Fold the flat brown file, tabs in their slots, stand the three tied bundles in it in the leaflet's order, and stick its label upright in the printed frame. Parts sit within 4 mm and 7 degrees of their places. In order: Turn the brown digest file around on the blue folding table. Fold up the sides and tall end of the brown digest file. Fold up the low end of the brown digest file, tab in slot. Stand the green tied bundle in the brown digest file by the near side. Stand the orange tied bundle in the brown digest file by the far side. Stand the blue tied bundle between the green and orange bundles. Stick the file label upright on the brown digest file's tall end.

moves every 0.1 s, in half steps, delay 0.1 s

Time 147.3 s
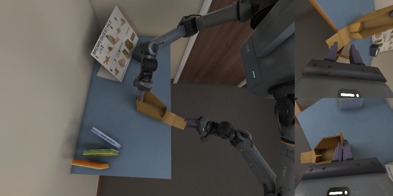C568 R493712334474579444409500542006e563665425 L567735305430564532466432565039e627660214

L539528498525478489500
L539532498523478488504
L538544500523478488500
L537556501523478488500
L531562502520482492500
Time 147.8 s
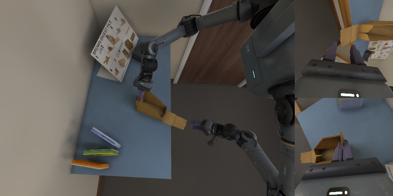C568 R493712334474579444409500542006e563666425 L577745304430565532447424538043e633665218

L527564502514488494500
L515560505508494496500
L504554508
L494544506e493526523
L485532508e488520517
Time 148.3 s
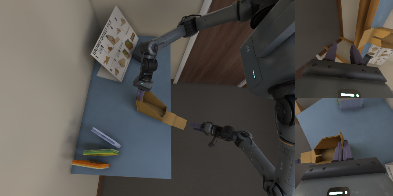C568 R493712334474579444409500542006e563665425 L581761306430564532442423527043e635673224

L473516512e487518515
L460504519e484516512
L451500522e479516512
L446498525e476516515
L453498521e479516514
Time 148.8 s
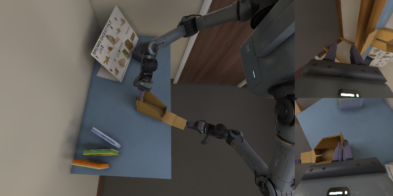C568 R493712334474579444409500542006e563665425 L570765310430564532442424527043e630678228

L463498516e482512511
L482500509
L497500503
hold
L503500499500498500500
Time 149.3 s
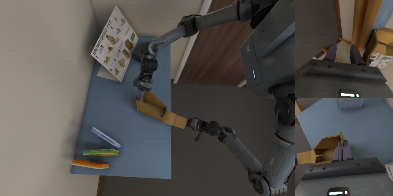C568 R493712334474579444409500541006e563665425 L564764314431565532441424527043e628679229

hold
hold
L492492504
L480482508
L474474510
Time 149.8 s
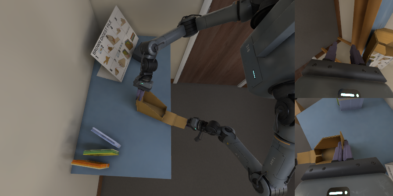C568 R493712334474579444409500541006e563665425 L561762315430564531441423526043e627679229

L475470511
L480468510
L482468509
L485468508505500497500
L481464507509500497500
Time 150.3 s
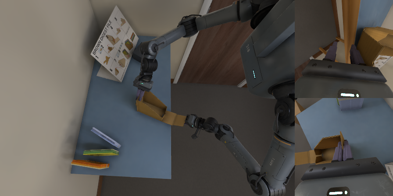C568 R493712334474579444409500542006e563665425 L556753317430564532441423525042e624678228

L473462506510500495500
L468462509513500494500
L465462510513500494500
L465464512513500494500
L464464514513502494500
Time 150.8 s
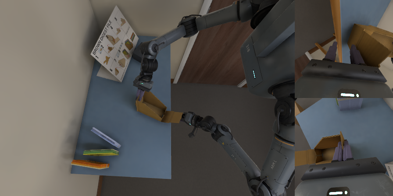C568 R493712334473579444409499543006e563666425 L548743320433564539437424518042e619673224

L462466513513502494500
L467472510513500494500
L472478510513500494500
L474488510509502490500
L474494509505504483500
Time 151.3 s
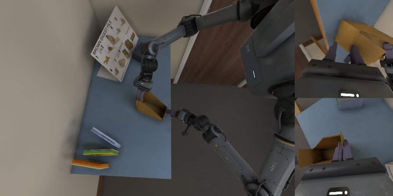C568 R493712334474579444409500542006e563665425 L540736323438564546433427511042e612670222

L470496509505506478500
L468498509501506477503
L475502507495508475500
L491506503492510472500
L498506499488510473500
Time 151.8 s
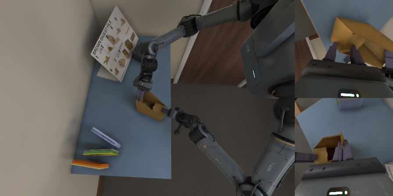C568 R493712334474579444409499542006e563665425 L533735325455575549420442515044e600668224

L500506500488510473500
L499508502488510473500
L499508502485510474500
L501508503483510476500
L502508501481510475500
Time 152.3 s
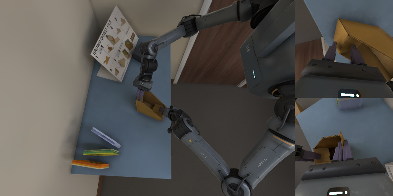C568 R493712334474579444409499542006e563665425 L532736325481590540410467529045e585669234

L504508501481508475500e434492550
L503508503482508477500e432482548
L504506501483508482500e438476543
L504506501482506484487e444474539
L509508499483506480500e444472543
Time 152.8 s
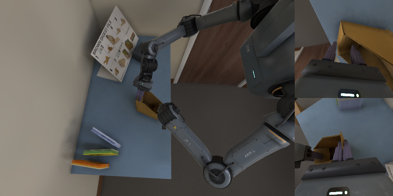C568 R493712334474579444409499542006e563665425 L531737325499596527408488538045e568664245

L511508497483508476473e447470548
L514504494485508474500e452468545
L516502495489506475482e459466537
L512502495492504480500e466468529
L512500495492502485500e476474522
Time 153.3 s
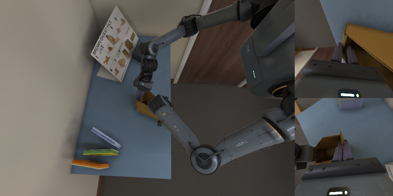C568 R493712334474579444409500542006e563665425 L534738324520597513411513544017e556655256

L514502494495502490500e487488515
L512504495
hold
hold
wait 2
L509504497502498501500
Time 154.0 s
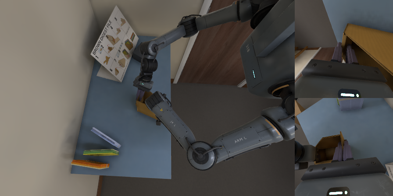C568 R493712334474579444409500542006e563665425 L534738324523597511412516544017e555654257

L508504496504498508500e508494475
L507504498506496513490e508484467
L505502497507494517500e512482464
L503504499507494517493
L503504499506496514493e511490472
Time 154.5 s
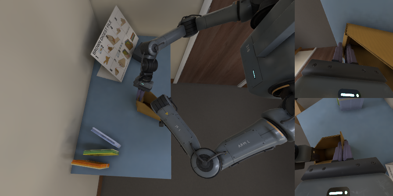C568 R493712334474579444409500542006e563665425 L535738324510598518409502542013e558651247

L503504499502498507494
L503504499499498502494
L503504499500498500495
L503504499500498500495
hold
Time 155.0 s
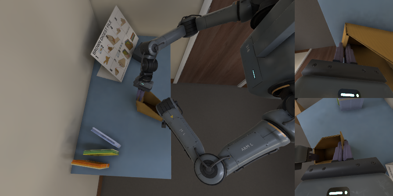C568 R493712334474579444409500542006e563666425 L535738324505598520409496542010e559649245

hold
L503504499499498497500
hold
hold
R502506501500500500507 L503504499501498498507
R502500501500500500518
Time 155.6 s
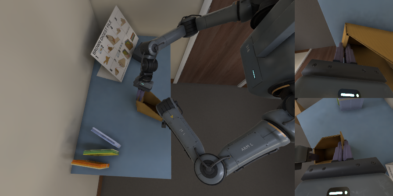C568 R493712334474579444409500542006e563666425 L535738324505598520409496542010e559649245

R503498499
hold
hold
R501498503
R505480512 L503506499497500495500
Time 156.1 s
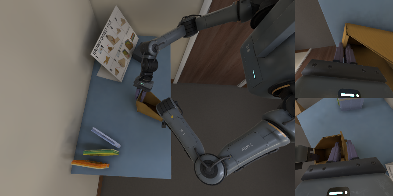C568 R494711334474579444409500542024e563665426 L535738324506598520409497541011e559649245

R510460522 L503510499496500492500
R511446531 L502516501497500495507
R514442534 L503520499
R514448530 L504526499
R512462523 L504530499
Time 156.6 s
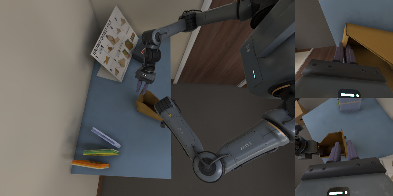C568 R497698342474579444409500542024e563662433 L534739324508598519409500542012e557650247

R506478513 L504528499500500500507
L504526499
L504522499501500498507
L504520499
L504516499
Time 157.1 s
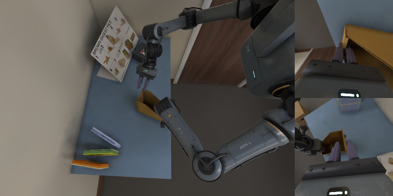C568 R497695343474579444409500542024e562661434 L534740324508598519409500542012e557650248

L504510499
L504504499
L504498499
hold
L502498501500500500507
L499500502
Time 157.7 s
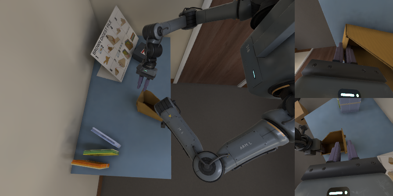C568 R498695343474579444409500542024e562661434 L535740324509598519409500542011e558650247

hold
hold
hold
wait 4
L497500501
hold
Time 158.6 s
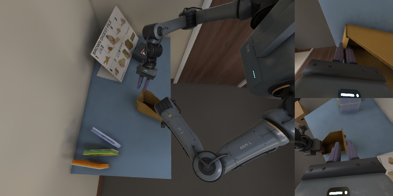C568 R498695343474579444409500542024e562661434 L535740324509598519409500542011e558650247

hold
hold
L500500500499500497490
L502500501497500495500
L502500501498500493500
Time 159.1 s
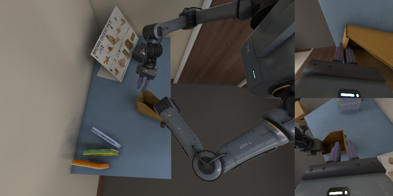C568 R498695343474579444409500542024e562661434 L535740324510598518409502541011e557650248

L503500499498502493500
L501502498497502495500
hold
hold
hold
L502502501498502493500e489492513
